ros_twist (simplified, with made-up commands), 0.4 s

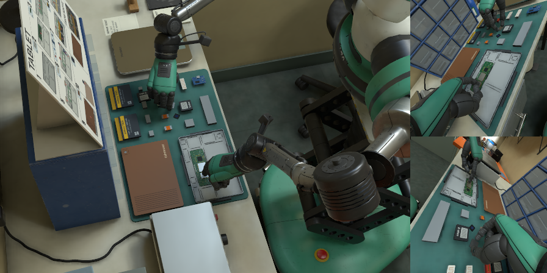R 519 -152 20, -1 1 -100, 28 96 0, 4, tips 15 33 124, 16 60 126, 7 44 74, -10 40 66, -21 39 60. L 407 126 27, -12 6 -99, -90 42 14, 0, tips 32 -78 94, 29 -111 121, 5 -41 64, -10 -38 59, -22 -37 55. Base. Camera 604 914 1370, -10 -57 -82, -99 15 1

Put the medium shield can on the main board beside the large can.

right_twist: {linear: {x: 0.000, y: 0.000, z: 0.000}, angular: {x: 0.00, y: 0.00, z: 0.00}}
right_gripper: {position: 0.000}
right_thumb: {thumb_x: -0.001, thumb_y: 0.022, thumb_z: -0.002}
right_index: {index_x: 0.003, index_y: -0.025, index_z: -0.001}
right_middle: {middle_x: 0.000, middle_y: 0.000, middle_z: 0.000}
right_ring: {ring_x: 0.000, ring_y: 0.000, ring_z: 0.000}
right_little: {little_x: 0.000, little_y: 0.000, little_z: 0.000}
left_twist: {linear: {x: 0.000, y: 0.000, z: 0.000}, angular: {x: 0.00, y: 0.00, z: 0.00}}
left_gripper: {position: 0.000}
left_thumb: {thumb_x: 0.000, thumb_y: 0.000, thumb_z: 0.000}
left_index: {index_x: 0.000, index_y: 0.000, index_z: 0.000}
left_middle: {middle_x: 0.000, middle_y: 0.000, middle_z: 0.000}
left_ring: {ring_x: 0.000, ring_y: 0.000, ring_z: 0.000}
left_little: {little_x: 0.000, little_y: 0.000, little_z: 0.000}
cmd_vel: {linear: {x: 0.000, y: 0.000}, angular: {z: 0.000}}
